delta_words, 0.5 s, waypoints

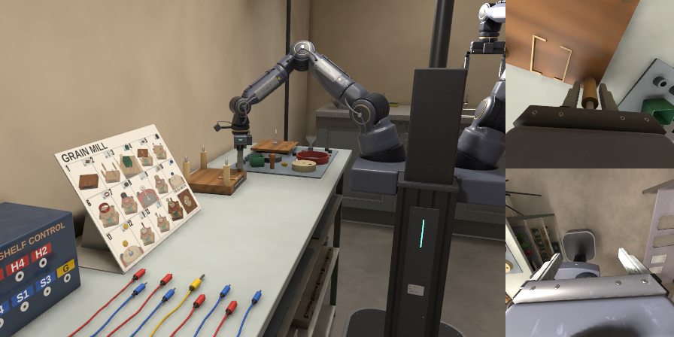R 900 75 1667, 0 100 0, 94 0 -35, 110. L -48 411 1556, 0 100 0, -3 0 100, 36. Base. Camera 474, 0 27 96, 100 0 0

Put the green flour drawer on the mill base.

R right 0 L right 5 up 77 away 11 tipaway 0 open 38 B500500500
